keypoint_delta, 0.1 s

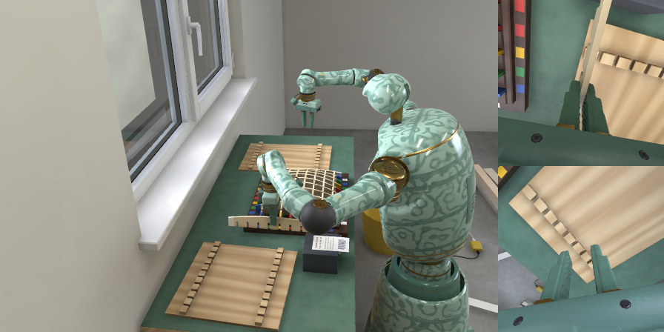R 217 819 1998, 0 100 0, -80 0 60, 25. L 30 875 1320, 0 100 -2, -21 -2 -98, 5. Base. Camera 1001, -3 45 89, 100 6 0

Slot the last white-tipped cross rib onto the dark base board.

R500500500500501500500501500 L528501546503499506501499497 B500500500
